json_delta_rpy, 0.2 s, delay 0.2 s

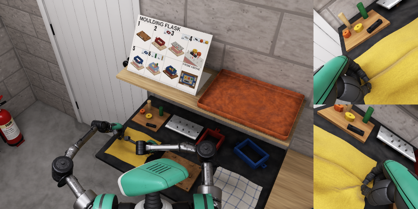R 573 49 794, 6 11 -99, 83 -55 -1, 0, tips 17 49 120, 16 64 124, 6 45 63, -10 42 56, -22 42 51. L 687 221 794, -8 -10 -99, -83 55 1, 0, tips 16 -44 122, 16 -59 124, 7 -43 66, -9 -40 59, -21 -40 53. Base. Camera -440 -71 2186, 71 4 -70, 1 -100 -4

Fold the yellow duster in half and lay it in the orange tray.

{"right": {"position": {"x": 0.0, "y": 0.2, "z": 18.1}}, "left": {"position": {"x": -0.1, "y": 0.1, "z": 17.9}, "middle": {"middle_x": 0.1, "middle_y": -1.0, "middle_z": -0.9}, "ring": {"ring_x": -0.9, "ring_y": -1.1, "ring_z": -1.1}}}
